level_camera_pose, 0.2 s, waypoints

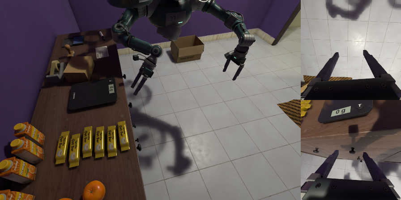R -99 585 560, -54 73 -42, -25 34 91, 80. L 492 642 737, 0 100 -1, -37 1 93, 80. Camera 1343, -2 77 64, 100 2 0
R475646390446573458475534591080 L623660434500600499463501593080

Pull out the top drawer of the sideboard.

R475651390 L623665434
